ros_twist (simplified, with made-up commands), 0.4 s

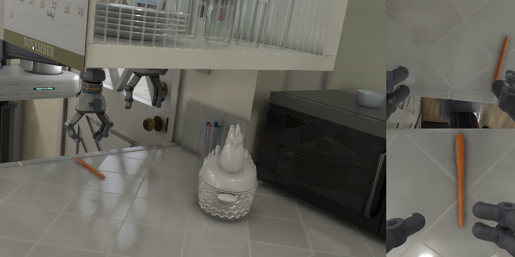R 649 5 1007, 0 0 -100, 5 100 0, 47, tips 0 -35 134, 12 29 131, -12 29 131. L 684 170 1121, 0 0 -100, 0 -100 0, 93, tips 0 55 147, 12 -54 147, -12 -54 147. Camera 1768 -738 1436, -66 70 -26, 70 71 13

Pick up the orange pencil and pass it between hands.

right_twist: {linear: {x: 0.025, y: 0.040, z: -0.154}, angular: {x: 0.00, y: 0.00, z: 0.00}}
right_gripper: {position: 0.042}
right_thumb: {thumb_x: 0.000, thumb_y: -0.002, thumb_z: 0.000}
right_index: {index_x: 0.000, index_y: -0.001, index_z: 0.000}
right_middle: {middle_x: 0.000, middle_y: -0.001, middle_z: 0.000}
left_twist: {linear: {x: -0.002, y: 0.000, z: -0.001}, angular: {x: 0.00, y: 0.00, z: 0.00}}
left_gripper: {position: 0.098}
left_thumb: {thumb_x: 0.000, thumb_y: 0.000, thumb_z: 0.000}
left_index: {index_x: 0.000, index_y: 0.000, index_z: 0.000}
left_middle: {middle_x: 0.000, middle_y: 0.000, middle_z: 0.000}
